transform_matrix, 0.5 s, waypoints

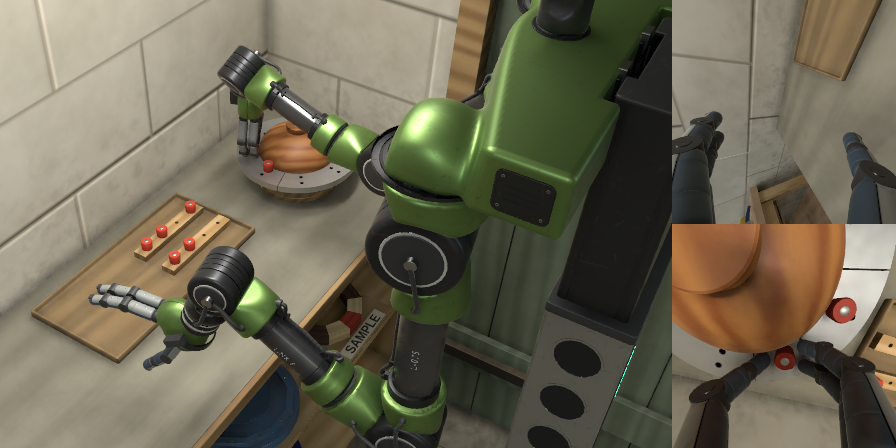R 691 -300 96, 0 0 -100, -35 94 0, 29, tips 0 -24 146, 12 22 147, -12 22 146. L 510 306 180, 87 18 -46, -45 -9 -89, 126, tips 0 75 145, 12 -74 147, -12 -74 147. Base. Camera -177 935 1180, 35 -67 -65, -86 -50 4
right matrix: -0.936 -0.353 0.002 0.691 -0.353 0.936 0.002 -0.300 -0.002 0.001 -1.000 0.096; gripper: 0.029; thumb: 0.000 -0.024 0.146; index: 0.012 0.022 0.147; middle: -0.012 0.022 0.146
left matrix: 0.200 -0.451 0.870 0.510 -0.980 -0.090 0.179 0.306 -0.002 -0.888 -0.460 0.180; gripper: 0.126; thumb: 0.000 0.075 0.145; index: 0.012 -0.074 0.147; middle: -0.012 -0.074 0.147
base: 0.000 0.000 0.000

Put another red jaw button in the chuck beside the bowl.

right matrix: -0.933 -0.361 0.002 0.697 -0.361 0.933 0.002 -0.274 -0.003 0.001 -1.000 0.139; index: 0.012 0.023 0.147
left matrix: 0.200 -0.452 0.869 0.510 -0.980 -0.092 0.178 0.306 -0.001 -0.887 -0.461 0.180
